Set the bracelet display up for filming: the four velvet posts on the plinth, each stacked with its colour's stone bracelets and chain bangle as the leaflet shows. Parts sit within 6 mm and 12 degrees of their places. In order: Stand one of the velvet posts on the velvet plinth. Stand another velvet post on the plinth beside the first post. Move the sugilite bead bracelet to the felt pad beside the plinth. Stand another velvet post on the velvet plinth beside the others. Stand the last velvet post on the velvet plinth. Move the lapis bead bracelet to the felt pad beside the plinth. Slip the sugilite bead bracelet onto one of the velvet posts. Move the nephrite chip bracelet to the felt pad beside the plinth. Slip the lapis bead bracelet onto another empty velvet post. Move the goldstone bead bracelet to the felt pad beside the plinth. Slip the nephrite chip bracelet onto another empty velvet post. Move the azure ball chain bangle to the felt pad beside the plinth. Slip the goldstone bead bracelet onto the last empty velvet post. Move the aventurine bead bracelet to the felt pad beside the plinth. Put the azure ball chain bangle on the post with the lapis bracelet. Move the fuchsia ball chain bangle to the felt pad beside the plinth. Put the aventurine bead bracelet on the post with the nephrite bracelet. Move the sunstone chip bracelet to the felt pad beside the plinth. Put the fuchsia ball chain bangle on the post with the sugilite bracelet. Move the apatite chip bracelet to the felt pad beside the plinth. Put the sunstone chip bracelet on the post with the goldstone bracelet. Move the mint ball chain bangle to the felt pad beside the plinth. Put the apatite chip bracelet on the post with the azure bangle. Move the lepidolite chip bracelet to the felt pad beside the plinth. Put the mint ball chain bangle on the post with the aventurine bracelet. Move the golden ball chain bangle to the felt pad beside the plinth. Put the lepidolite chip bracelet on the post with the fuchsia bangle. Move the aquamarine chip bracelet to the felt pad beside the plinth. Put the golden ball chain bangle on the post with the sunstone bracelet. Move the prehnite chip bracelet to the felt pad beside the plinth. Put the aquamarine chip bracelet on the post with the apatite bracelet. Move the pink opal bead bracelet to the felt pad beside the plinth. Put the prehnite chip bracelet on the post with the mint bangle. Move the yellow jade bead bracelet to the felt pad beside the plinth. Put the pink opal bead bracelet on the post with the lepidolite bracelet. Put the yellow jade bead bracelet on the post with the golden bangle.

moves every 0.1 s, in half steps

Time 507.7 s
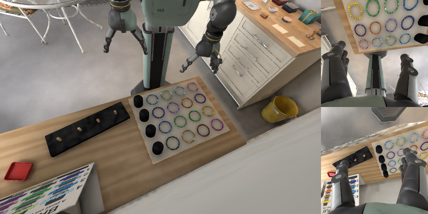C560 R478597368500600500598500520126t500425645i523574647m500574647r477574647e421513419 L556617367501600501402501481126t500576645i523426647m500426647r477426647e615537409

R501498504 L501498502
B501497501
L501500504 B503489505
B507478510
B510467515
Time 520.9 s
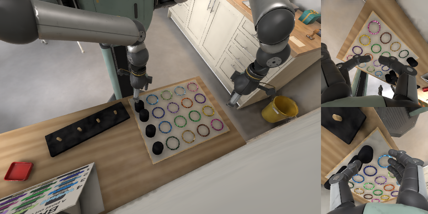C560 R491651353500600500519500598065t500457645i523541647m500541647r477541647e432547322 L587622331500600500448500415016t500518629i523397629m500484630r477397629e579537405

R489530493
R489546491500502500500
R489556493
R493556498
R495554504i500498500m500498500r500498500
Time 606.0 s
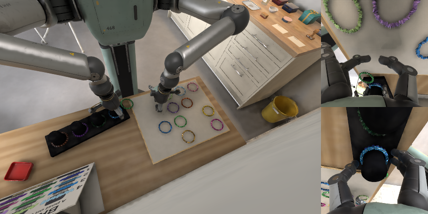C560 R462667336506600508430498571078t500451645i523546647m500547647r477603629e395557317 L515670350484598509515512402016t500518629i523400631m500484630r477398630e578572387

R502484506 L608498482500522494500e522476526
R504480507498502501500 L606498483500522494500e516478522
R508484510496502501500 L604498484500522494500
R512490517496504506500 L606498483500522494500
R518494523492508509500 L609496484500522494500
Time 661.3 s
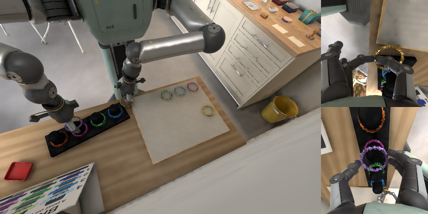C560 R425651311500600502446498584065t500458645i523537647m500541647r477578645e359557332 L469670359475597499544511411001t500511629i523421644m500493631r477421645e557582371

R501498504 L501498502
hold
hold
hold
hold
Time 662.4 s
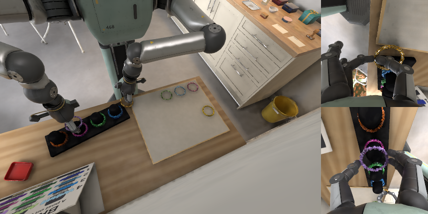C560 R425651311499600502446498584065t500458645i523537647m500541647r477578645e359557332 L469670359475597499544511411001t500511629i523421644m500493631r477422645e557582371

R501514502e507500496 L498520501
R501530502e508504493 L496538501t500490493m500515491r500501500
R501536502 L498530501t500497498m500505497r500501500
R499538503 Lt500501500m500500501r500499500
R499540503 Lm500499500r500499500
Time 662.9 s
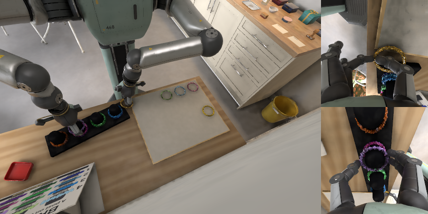C560 R425660311499600502446498584065t500458645i523537647m500541647r477578645e361559330 L469676359475597499544511411002t500512629i523421644m500492632r477421645e556586371

R499542504t500511499i500492499m500491499r500499500 L501500502t500502500
R501528504t500504500i500497500m500497500r500499500 Lt500502500m500499499
R503510501t500499500i500501500m500501500r500501500 Lt500504500m500497499
Rr500501500 Lt500506500i500492496m500492499r500492496
Rt500499500i500501500m500501500 Li500487493r500486492
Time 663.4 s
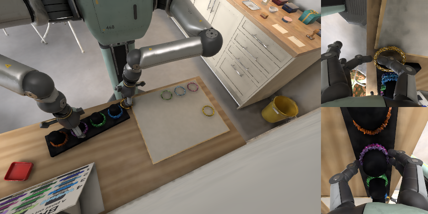C560 R425665311499600502446498584069t500456645i523539647m500543647r477579645e362562329 L469676359475597499544511411012t500516629i523417643m500487630r477417643e556586371

Rt500499500i500501500m500501500 Lt500502500i500486492r500486492
Rt500497500i500503500m500503500 Li500487492m500498500r500488492
Rt500494500i500507500m500505500r500508496 Li500490492r500491493
Rt500496500i500507500r500514492 Li500492494
Rm500502500r500516491 Lr500496497
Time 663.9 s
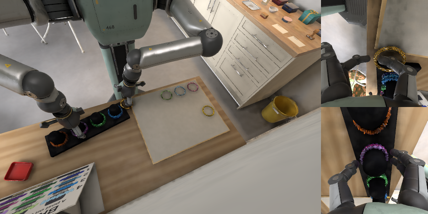C560 R425665311500600502446498584078t500451645i523546647m500547647r477588640e361562329 L469676359475597499544511411016t500517629i523401633m500484630r477403634e556586371

Rr500513491 L503496503r500496497
Rr500510492 L508478506i500497497
R501496504r500507494 L521462512500504500500r500497497
R508480510498500501500 L555470524503516497500i500497498r500497497e541464522
R522466520 L588488536504528492500i500496497
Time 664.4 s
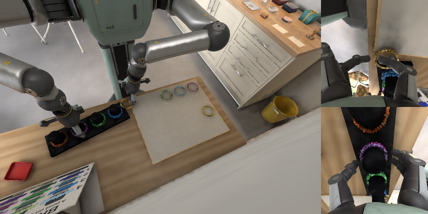C560 R425664311499600501446499584078t500451645i523547647m500547647r477601630e362562329 L475671361476597502539511409016t500517629i523400631m500484630r477400632e561581373

R549460538498500505500 L603496541504534492500i500498498r500496496
R571464558496500508500r500501499e578460469 L606498544504534492500
R581466565494500508500e597454467 L605498542503534490500r500497498
R584466567494500506500e607458472 L603498543502534489500i500498498
R582472567496500506500e613462478 L601498544501534491500i500497497
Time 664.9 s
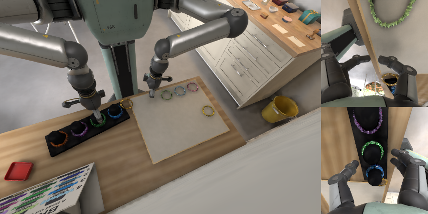C560 R446653327493600497446499584078t500451645i523547647m500547647r477602629e382551322 L506670373487599511506512401016t500517629i523400631m500484630r477399630e578575387

R580478568496500508500 L601498544501534491500
R583492569496500508500 L603498543501532489500r500499499e539460559
R585508568496500506500 L605500542501534489500e535456560
R579530564496500506500e639508504 L603498541501534489500e538474563
R573544560496500506500e642504519 L599498542499532490500e537488572
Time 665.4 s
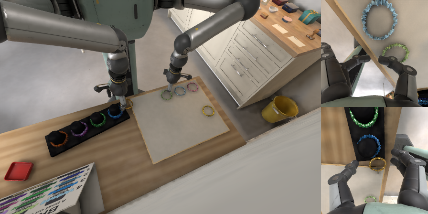C560 R467656345486599493446498584078t500451645i523547647m500547647r477602629e418547320 L534670384499599513476513404016t500517629i523400631m500484630r477397629e591567405

R562548551498500505500e622510524 L587498538499530490500
R548538541497500503500 L570498531499524492500
R525522523 L540498518
R507510508 L513498506499504498500
hold
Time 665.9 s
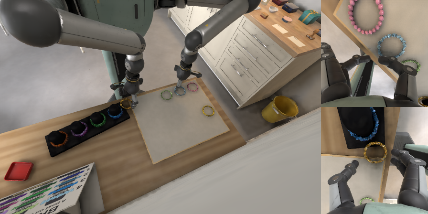C560 R477663352483598491447499585078t500451645i523547647m500547647r477602629e439550324 L547670390504599512463513408016t500517629i523400631m500484630r477397629e597566418

hold
hold
hold
hold
hold
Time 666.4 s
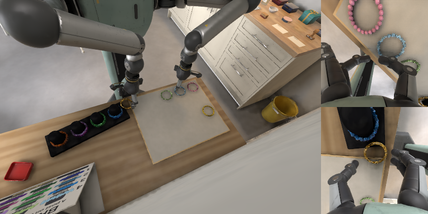C560 R476663352483598491447499584078t500451645i523547647m500547647r477602629e439550324 L547670390504599512463513408016t500517629i523400631m500484630r477397629e597566418

R496498499 L496498499
R493498498 L494498500
hold
hold
hold
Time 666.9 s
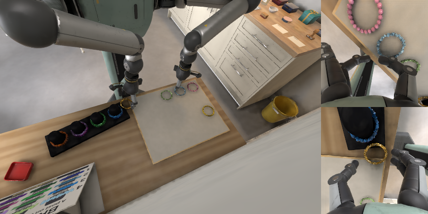C560 R476663352484598491447499585078t500451645i523547647m500547647r477602629e439550324 L547670390504599512463513408016t500517629i523400631m500484630r477397629e596566418

R492514503 L507508496
R486528503 L516520490
R488538502 L516530490
R492538503t500502500i500499500m500499500 L511532494t500498500i500498498m500501500
R494524502t500505500i500495500m500495500 L505522496t500495500m500505500
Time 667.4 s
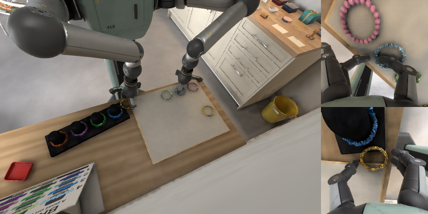C560 R474671352483598491447498585077t500452645i523546647m500547647r477602629e440556322 L550677387504599512463513408015t500517629i523400632m500484630r477397629e597570418

R496508501t500508500i500492500m500492500 L500510500
Rt500511500i500489500m500489500 L499502503499500498500m500505500
R499500503t500509500i500495500m500495500 Lt500498501m500505500
Rt500498500i500495500m500501500 Lt500498501m500505500
Rt500502500i500498500m500497500 Lt500500501m500500501
Rt500508499i500494499m500492499r500496503 Lt500499499i500498498m500505497r500502502
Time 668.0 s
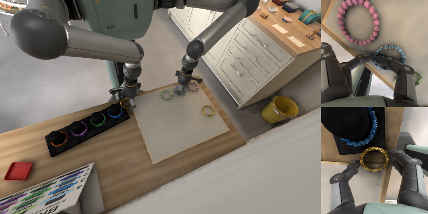C560 R474672352484598491447499585067t500457645i523538647m500542647r477602629e440557322 L551677387505599512463513408004t500512628i523401632m500490631r477397629e597570417

Rt500514498i500491498m500488498r500494505 Li500499499r500504504
Rt500514498r500494505 Lt500498499i500500499m500506497r500505504
Rt500515498i500490499m500488499r500494505 Lr500503502
R498496501r500494505 L496496501i500499499m500505498r500502501
R499478503r500493504 L494482500r500502502
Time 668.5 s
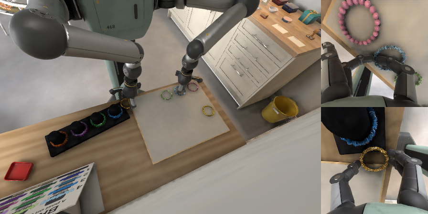C560 R474671352483598491447498585064t500458645i523536647m500540647r477593637e440557322 L550677387505599512463513408003t500512628i523405635m500492630r477403633e597570417

R501454502r500493504 L485466499500498500500
R494428496501500497500r500493504e461446505 L460464488501490502500t500496498i500498498m500505497r500503502
R482412489503500497500r500493504e433434502 L434472480502480506500t500495498m500506497r500501500
R461416473504500494500e407442500 L416482471503476508500i500498499m500507497r500501500
R442432459504500494500r500494503 L409490470503474508500t500494497m500508496r500503502
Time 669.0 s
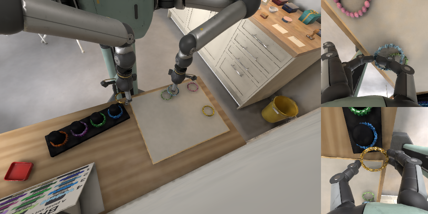C560 R469652348487599493446499584064t500458645i523536647m500540647r477583642e427543323 L536670382499599514476513404003t500512629i523405636m500492630r477405635e593567409

R426460445505500496500r500494503 L409496470501472508500e461502435
R418486439503500497500 L412498471501472508500t500493496i500500499m500510495r500504503
R416498438503500497500 L412498471499474509500i500502501m500511494r500504503
R417498437503500497500 L413498473498474507500t500492495i500505503r500504502
R415498436503500497500e381518515 L412498471498472507500t500491495i500507504m500512493r500503502
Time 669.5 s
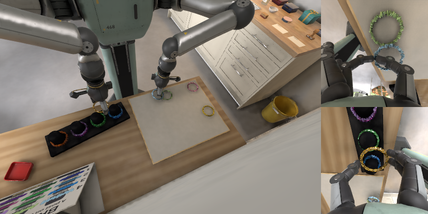C560 R447648331491600497446498584064t500458645i523536647m500540647r477578645e392543323 L512670374490599512501512401003t500512629i523407637m500492631r477412639e582569393

R416500438502500495500e390520525 L414498472499474509500t500491494i500506504m500513492r500503502
R417500437502500495500 L414498472499474509500t500490494i500505503m500514492
R418500439501500497500 L415500474498474507500t500490493i500504503m500515491r500503502
R417502437501500497500 L413500473496472508500e451514455
R417504437503500497500 L413498473496472508500t500489492i500504502m500516489r500503501
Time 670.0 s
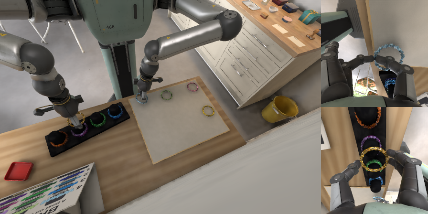C560 R425649313496600499446498584064t500458645i523536647m500540647r477578645e364551331 L488670366481598507526511404002t500512629i523414641m500492631r477415642e570574380

R420504439503500497500 L414498472496474508500
R421504440501500497500 L420500476496476508500t500488492i500504502m500518489r500503501
R432502449501500497500 L434498480496478506500
R449502460501500497500e478512516 L446498485498482505500t500487491i500503502m500519487r500503502
R471500478 L468498492
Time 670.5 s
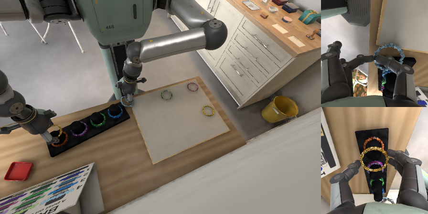C560 R406651299500600502446498584064t500458645i523536647m500540647r477578645e350559338 L469670359475597500543511411002t500512629i523419644m500492631r477419643e557578371

R491498492 L489498498i500503501r500503502
R500496500 L501498502498500501500
hold
hold
hold
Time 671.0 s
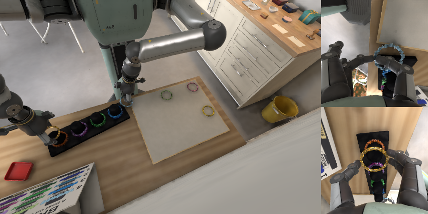C560 R406650298499600502446498584064t500458645i523536647m500540647r477578645e350559339 L469670359475597499544511411002t500512629i523422645m500492631r477421645e556578370

hold
R501498504
R504498505 L504500505
R504498505
L503498503
hold
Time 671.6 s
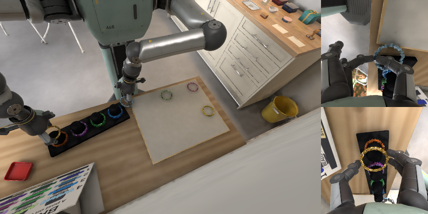C560 R406650298499600502446498584064t500458645i523536647m500540647r477578645e350559339 L469670359475597500543511411002t500512629i523422645m500492631r477421645e556579371

hold
R499514503 L499520498
R497530503 L500538494t500490493m500515491r500501500
R497536503 L501530496t500496498m500505498
R499536503 L501512497t500501500m500500499r500499500
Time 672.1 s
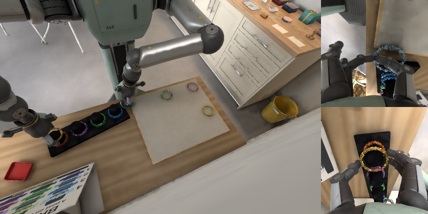C560 R405657298499600502446498584064t500458645i523536647m500540647r477578645e350561338 L469675358475597500543511411002t500512629i523422645m500491632r477422645e555582370

R501538502e499524492 L501502502m500500499r500499500
R501542504t500511499i500493499m500491499e502532489 Lt500502501m500499500
R501528504t500504500i500498500m500497500e500522494 Lt500502501m500499500
R501510502t500499500i500501500m500501500 Lt500504500m500497500
Lt500507500i500492496m500492500r500492496
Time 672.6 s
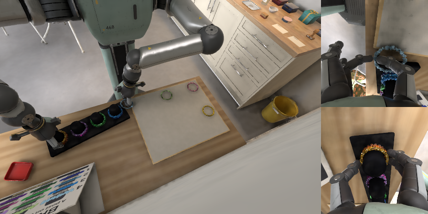C560 R405665298499600502446498584066t500458645i523537647m500541647r477578645e351566336 L469676358475597500543511411007t500514629i523422645m500489631r477421645e555583370

Rt500499500i500501500m500501500 Lt500505499i500486493m500493499r500487492
Rt500499500 Li500486492m500496499r500483489
Rt500497500i500503500m500503500 Lt500500499i500487491r500485489
Rt500493500i500508500m500506500r500508496 Lt500499500i500489491m500501500r500489492
Rt500494500i500508500r500516491 Li500491493r500494495
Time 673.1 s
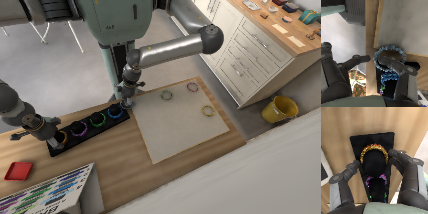C560 R405665298499600502446498584075t500453645i523543647m500546647r477582643e350566336 L469676358475597500543511411016t500518628i523402632m500484631r477399631e555583370

Rt500497500m500502500r500517490 Lr500497497
Rr500515490 L501496504
Rr500510492 L504482505
R503494503r500506495 L508468506r500498498e508472504
R510480509r500504497 L523472511501506497500
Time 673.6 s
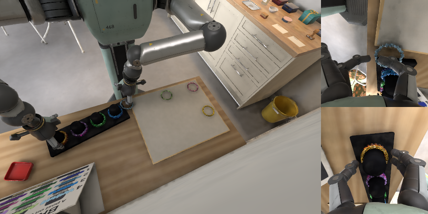C560 R406664298499600502446498584078t500451645i523546647m500547647r477601631e351566336 L470671358475597500543511410016t500517629i523398629m500484631r477402634e556580371

R522466520498500501500 L537484517501514497500r500495496
R549460538497500503500 L552492522502522495500
R574462555496500506500 L563494525502528493500r500496496
R585464564496500506500 L566498526504530492500r500497497
R584466567498500505500 L562500527504528492500r500497497
